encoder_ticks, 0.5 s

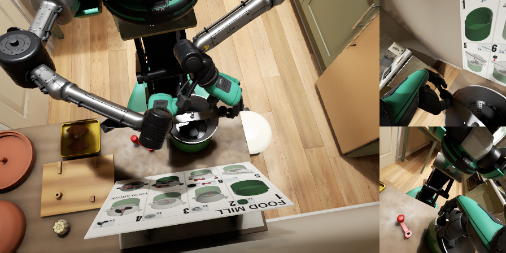R joints 109 25 -97 78 133 -103 -110, 450 -66 139, 1 -1 -100, -97 24 -1, 24, tips 15 27 125, 23 65 126, 6 67 126, -10 40 66, -22 39 60. L joints 132 25 -117 112 89 -98 138, 465 112 140, 0 1 -100, -50 -87 -1, 24, tips 15 -27 124, 24 -67 125, 6 -66 125, -10 -40 66, -21 -39 59. Torso joints 217. Base. Camera 736 -51 800, -35 9 -93, 24 97 0
3284,2330,946,2933,3558,872,798,24,15,27,125,23,65,126,6,67,126,-10,40,66,-22,39,60,3552,2337,722,3320,3066,931,3614,24,15,-27,124,24,-67,125,6,-66,125,-10,-40,66,-21,-39,59,217,0,0,2048

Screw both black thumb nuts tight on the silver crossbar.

3281,2357,946,2953,3569,918,866,4,16,42,120,23,56,124,6,60,123,-10,40,63,-21,39,58,3564,2361,714,3359,3027,970,3552,3,17,-46,118,22,-58,123,6,-57,121,-10,-40,62,-20,-40,55,219,0,0,2048
